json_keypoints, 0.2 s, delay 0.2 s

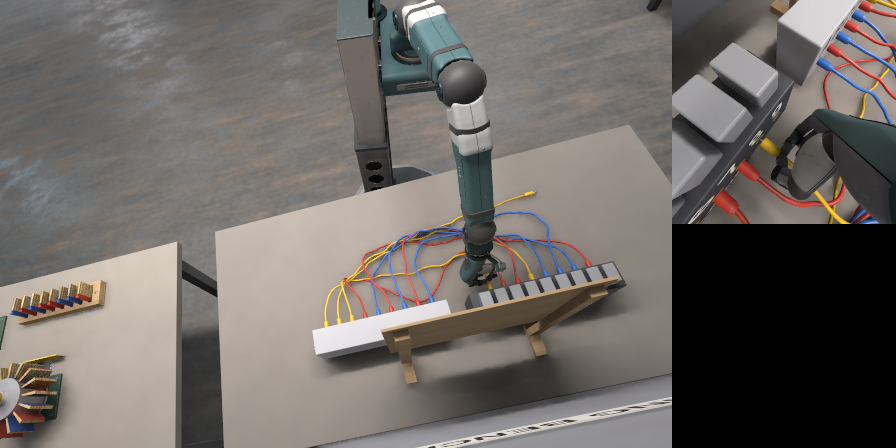R 234 -608 861, 64 -11 -76, -76 -25 -60, 0, tips 18 38 107, 19 53 108, 7 45 63. Base. Camera 3 -947 2004, -18 43 -89, 98 3 -18
{"arm": {"points": [157.5, -594.1, 951.8, 242.0, -605.1, 866.7, 226.9, -610.1, 854.7], "thumb": [17.8, 38.4, 106.9], "index": [19.0, 52.9, 107.8], "middle": [6.6, 45.5, 62.9]}, "base": [0.0, 0.0, 0.000]}

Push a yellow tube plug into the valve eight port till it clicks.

{"arm": {"points": [160.4, -609.1, 954.4, 245.3, -620.1, 869.8, 230.3, -625.2, 857.6], "thumb": [20.4, 58.2, 93.0], "index": [22.9, 35.2, 95.0], "middle": [6.5, 45.4, 62.2]}}
